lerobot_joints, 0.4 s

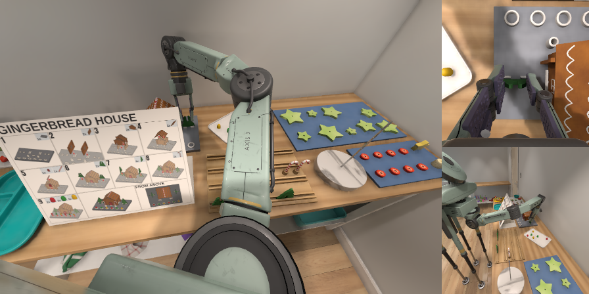R joints 3 108 -99 63 -57 107 39, 707 273 929, -33 -13 -93, -37 93 0, 31. Torso joints 618. Base. Head 13 50. Camera 231 17 1343, 63 14 -77, 22 -98 0
{"j1.pos": 3.0, "j2.pos": 107.9, "j3.pos": -98.8, "j4.pos": 62.6, "j5.pos": -57.3, "j6.pos": 107.4, "j7.pos": 38.7, "grip.pos": 26, "t1.pos": 618.3, "forward.pos": 0.0, "left.pos": 0.0, "turn_left.pos": 0.0, "pan.pos": 12.6, "tilt.pos": 50.0}

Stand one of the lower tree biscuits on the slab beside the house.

{"j1.pos": 3.2, "j2.pos": 107.6, "j3.pos": -98.9, "j4.pos": 63.0, "j5.pos": -57.5, "j6.pos": 107.0, "j7.pos": 38.8, "grip.pos": 25, "t1.pos": 618.4, "forward.pos": -0.1, "left.pos": -0.3, "turn_left.pos": 0.0, "pan.pos": 12.6, "tilt.pos": 50.0}
